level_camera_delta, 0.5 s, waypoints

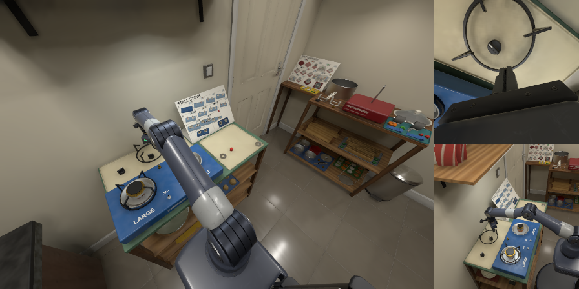R -378 640 622, 1 100 0, 8 0 100, 4. Base. Camera 729, 0 71 71, 100 0 0

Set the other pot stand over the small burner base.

R655385433500500501496 B500500500
